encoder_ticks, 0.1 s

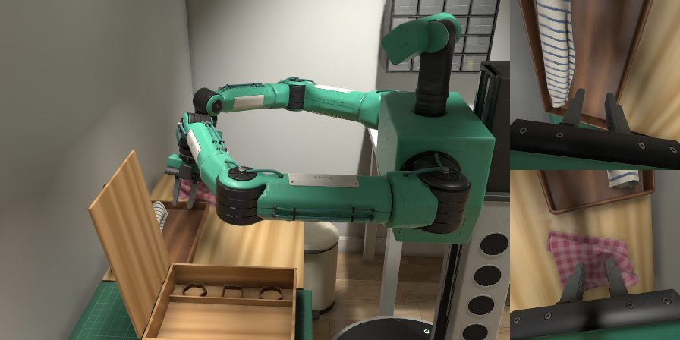R joints 85 41 -77 92 80 -89 -39, 680 -210 891, 21 8 -98, 98 -2 20, 30. L joints 94 11 -90 78 77 -99 -26, 674 18 893, 20 23 -95, -98 5 -20, 30. Torso joints 495. Base. Camera 340 1185 1575, 10 -89 -44, -99 -10 -2
3020,2510,1170,3094,2964,1039,1600,30,3116,2169,1028,2936,2922,916,1757,30,495,0,0,2048

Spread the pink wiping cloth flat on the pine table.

3014,2568,1172,3127,2999,996,1577,30,3097,2140,1066,2941,2970,916,1803,30,495,0,0,2048
